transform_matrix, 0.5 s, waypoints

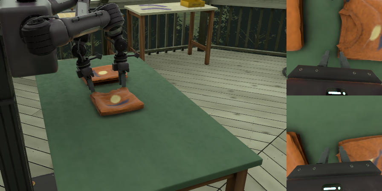R 465 100 37, 0 -10 -99, 2 -99 10, 32. L 300 98 37, 21 -10 -97, 2 -99 10, 32. Base. Camera 28 -1281 664, 34 84 -43, 93 -37 0
right matrix: 1.000 0.019 0.001 0.465 0.018 -0.994 -0.104 0.100 -0.001 0.104 -0.995 0.037; gripper: 0.032
left matrix: 0.978 0.021 0.206 0.300 0.041 -0.995 -0.095 0.098 0.203 0.102 -0.974 0.037; gripper: 0.032
base: 0.000 0.000 0.000

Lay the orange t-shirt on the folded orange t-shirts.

right matrix: 1.000 0.018 0.002 0.465 0.018 -0.995 -0.101 0.090 0.001 0.101 -0.995 0.069; gripper: 0.048
left matrix: 0.977 0.020 0.211 0.300 0.046 -0.992 -0.120 0.087 0.207 0.127 -0.970 0.071; gripper: 0.048
